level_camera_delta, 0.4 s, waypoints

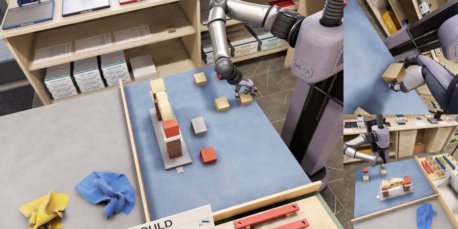R 234 845 861, 4 98 -17, 97 1 25, 43, tips 13 11 104, 20 66 105, 5 66 105, -8 34 51. Base. Camera 868, -7 73 68, 100 10 0

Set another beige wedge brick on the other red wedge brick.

R498486498500501500486t502522496i499488498m500488497r500500498 B500500500
